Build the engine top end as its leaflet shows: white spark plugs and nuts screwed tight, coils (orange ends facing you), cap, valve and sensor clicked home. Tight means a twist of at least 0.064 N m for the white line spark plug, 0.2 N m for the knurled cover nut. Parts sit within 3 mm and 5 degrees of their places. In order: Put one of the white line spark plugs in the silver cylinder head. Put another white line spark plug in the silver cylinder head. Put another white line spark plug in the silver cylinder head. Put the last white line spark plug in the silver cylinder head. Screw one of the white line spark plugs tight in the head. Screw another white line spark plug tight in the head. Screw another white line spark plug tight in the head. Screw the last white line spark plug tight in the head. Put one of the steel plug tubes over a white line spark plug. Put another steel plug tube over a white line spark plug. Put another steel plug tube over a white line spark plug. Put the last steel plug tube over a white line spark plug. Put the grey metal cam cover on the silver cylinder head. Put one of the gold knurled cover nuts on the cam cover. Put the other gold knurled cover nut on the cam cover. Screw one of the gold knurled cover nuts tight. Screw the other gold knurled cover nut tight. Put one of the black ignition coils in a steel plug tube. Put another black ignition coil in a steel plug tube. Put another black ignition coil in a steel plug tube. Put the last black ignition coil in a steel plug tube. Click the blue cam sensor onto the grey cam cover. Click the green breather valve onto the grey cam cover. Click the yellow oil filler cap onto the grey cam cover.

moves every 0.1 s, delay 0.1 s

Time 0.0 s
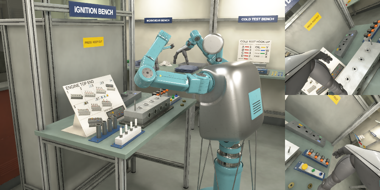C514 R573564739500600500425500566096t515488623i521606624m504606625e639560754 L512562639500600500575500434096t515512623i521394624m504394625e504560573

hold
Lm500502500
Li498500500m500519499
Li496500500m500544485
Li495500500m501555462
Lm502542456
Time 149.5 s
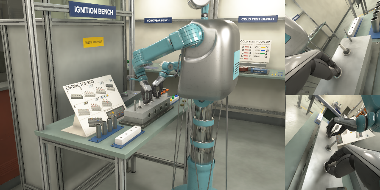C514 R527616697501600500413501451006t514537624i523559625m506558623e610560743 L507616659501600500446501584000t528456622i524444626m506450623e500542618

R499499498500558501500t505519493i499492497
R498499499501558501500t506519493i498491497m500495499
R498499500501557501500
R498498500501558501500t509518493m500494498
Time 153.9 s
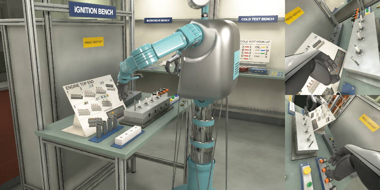C514 R559581746499600500402499482022t515528624i524565626m507566625e651542744 L472602619500600500546499411022t515472625i524435625m506434626e503530532

R542493506500482499500 L481513479500449501500e510522501
R542493506500482498500 L481514479500448501500e505524508
R540494505499482498500 L482516480500449501500e502527515
R532495504499485499500 L486520484499458500500
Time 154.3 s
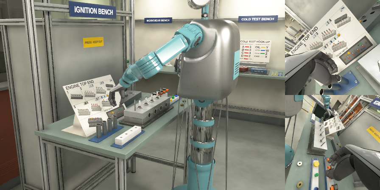C514 R576578748499600501410499457022t515528624i524565626m507566625e661543736 L464608610500600501594500465022t515472625i524435625m506434626e508539532

R518498502 L492524491499477500500
L497523496
L500514498
hold
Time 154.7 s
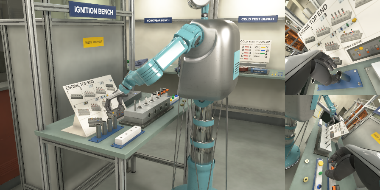C514 R583577749499600500414499448022t515528624i524565626m507566625e664544733 L461616606500600500600500493022t515472625i524435625m506434626e509548537

R500500500500499499500
hold
hold
Lt500504500i500495500m500496500
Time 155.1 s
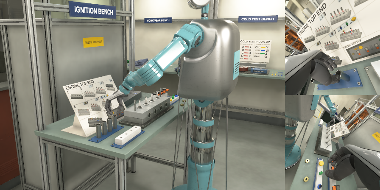C514 R583577749500600500415500447022t515528624i524565626m507566625e663543734 L461617606500600500600500493022t515472625i524435625m506434626e509548537

Lt500509500i500490500m500491500
hold
hold
hold
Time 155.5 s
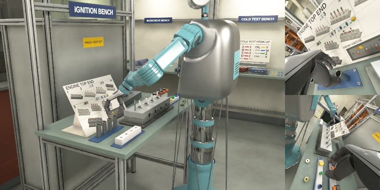C514 R583577749500600500415500447022t515528624i524565626m507566625e663543734 L461617606500600500600500493039t515480625i524426625m506426626e509548537

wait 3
L500504500
L499514500
L499522500
L500523500
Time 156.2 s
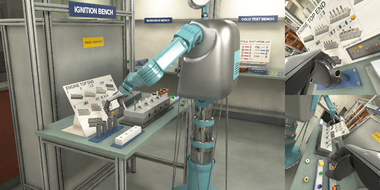C514 R583577749500600500415500447022t515528624i524565626m507566625e663543734 L461619606500600500600500493041t515481624i524425625m506426626e509550538

L500518500
L500509500500499500500
hold
L500500500
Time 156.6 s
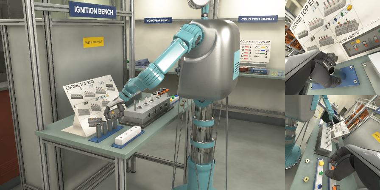C514 R583577749500600500415500447022t515528624i524565626m507566625e663544734 L461627606500600500600500494041t515481624i524425625m506426626e510553540

hold
Lt500495500i500505500m500505500
Lt500494500m500506500
Li500505500
Lt500495500i500505500m500506500
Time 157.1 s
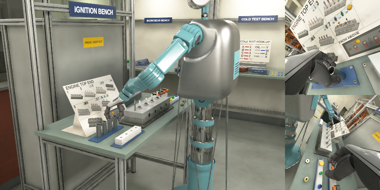C514 R583577749500600500415500447022t515528624i524565626m507566625e663544734 L461627606500600500600500494032t515476625i524429625m506430626e510553540

Lt500496500i500505500m500506500
Lt500496500i500505500m500506500
Lt500495500i500506500m500506500
Lt500500499i500505500m500501500
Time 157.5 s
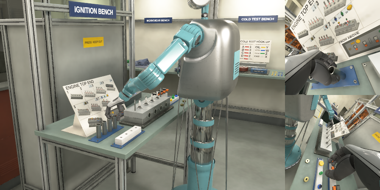C514 R583577749500600500415500447022t515528624i524565626m507566625e663544734 L461627606500600500600500494022t515473625i524435626m506436626e510553540

Li500506500
L500499500t500495499i499502500m500503499
L500495500t501488498i499503499m500506498
L500487500t501487497i499503498
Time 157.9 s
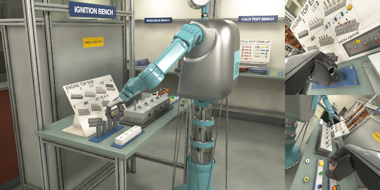C514 R583577749500600500415500447022t515528624i524565626m507566625e663544734 L461626606500600500600500494020t515473624i524438626m506438626e510553540

L500480501t501488497i499505498m500506497
L501478502t501488497m499507497
L504476506500501500500t501487497i499507498m499508497
L509473513500503500500t501485496e494492500
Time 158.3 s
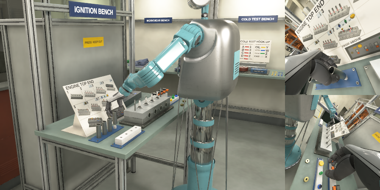C514 R583577749500600500415500447022t515528624i524565626m507566625e663544734 L461618607500600500600500494018t515471624i524438626m506438626e509550538

L516471521500505500500t501484495i499508497m500509496e492495504
L521469529500507500500
L524468534500508500500
R500500500 L525467535500508500500m500508497
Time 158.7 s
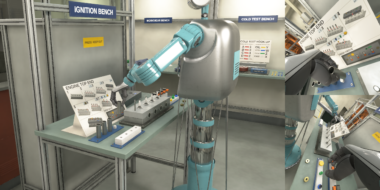C514 R583577749500600500415500447022t515528624i524565626m507566625e663544734 L468605617499600500599501486017t515471624i525438625m506439625e507549540

L525468535500508499500
L526469536500508499500
L527472538500508500500e487508536
L529478540500508500500e488508541
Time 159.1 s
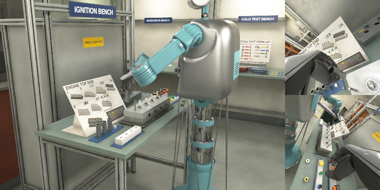C514 R583577749500600500415500447022t515528624i524565626m507566625e663544734 L480592632500600500597500474017t515471624i525438625m506438626e502552550

L530483541500508500500
L531489542500508500500
L531495543500508500500
L531498544500508499500
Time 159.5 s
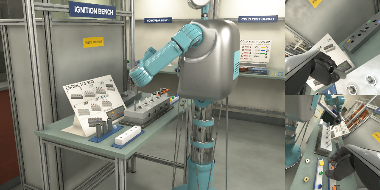C514 R583577749500600500415500447022t515528624i524565626m507566625e663544734 L493586649499600500593501463017t515471624i525438625m506438626e499557569

L531500544500508499500e504506547
L532501544500508500500e507503546
L532501544500508500500e510502545
L532502544501508500500e513502543
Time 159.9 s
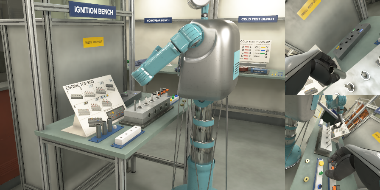C514 R583577749500600500415500447022t515528624i524565626m507566625e663544734 L506586668500600499588500452017t515471624i525438625m506438626e501560589

L531503543501508500500e514500541
L531503543500508500500
L530502541500508500500
L527501537501507500500e512491533
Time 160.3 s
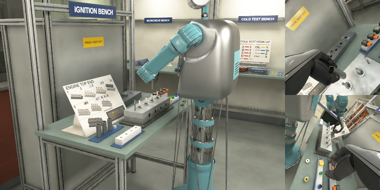C514 R583577749500600500415500447022t515528624i524565626m507566625e663543734 L520587687500600499582500442017t515471624i525438625m506438626e508560608

L520501527501505500500e504487525
L510500514e500491512
hold
hold
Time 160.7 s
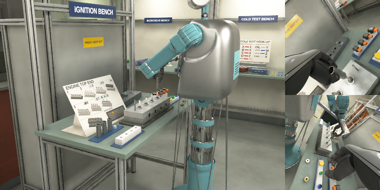C514 R583577749500600500415500447022t515528624i524565626m507566625e663544734 L527588696500600500578500438017t515471624i525438625m506438626e511556619

hold
L500507500499500501500e498496502
L500515500497500502500t502484496i498508498e496492504
L500521500e496493503
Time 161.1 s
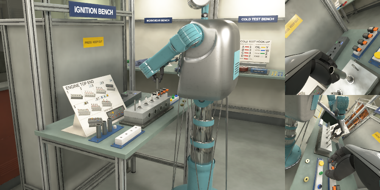C514 R583577749500600500415500447022t515528624i524565626m507566625e663544734 L527590696499600499578500438017t515471624i525438625m506438626e511555619

L500524500499500500500e499500499
L500525499e503506497
L500523499
L500517500
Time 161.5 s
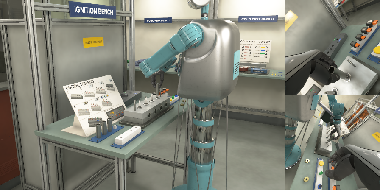C514 R583577749500600500415500447022t515528624i524565626m507566625e663544734 L527600696498600497578499438017t515471624i524438626m506438626e510555619

L500513500
L500512500
L500511500
L500506500
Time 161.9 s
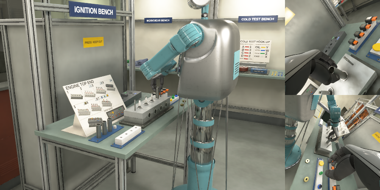C514 R583577749500600500415500447022t515528624i524565626m507566625e663544734 L527606696498600497578499438017t515471624i524438626m506438626e512557617

L500502500
hold
hold
Lt501492498i499504499m500505498
Lt500499500i500500501m500501500
